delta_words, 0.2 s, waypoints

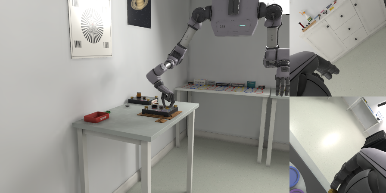R 147 355 1532, -6 98 -21, 96 -1 -30, 14, tips 15 32 124, 22 61 125, 5 61 125, -12 43 56, -28 41 51. L 724 219 1272, 0 100 0, 43 0 90, 96, tips 15 12 123, 26 -105 124, 5 -107 125, -16 -106 122, -40 -102 103. Base. Camera 434, 0 19 98, 100 0 0

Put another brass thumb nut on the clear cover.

R left 7 up 1 away 19 tipnear 8 ccw 2 tipright 2 close 14t502507498i500494498m500496498r500500500l500500500 L away 1t500500500m500500500r500500500 B500500500
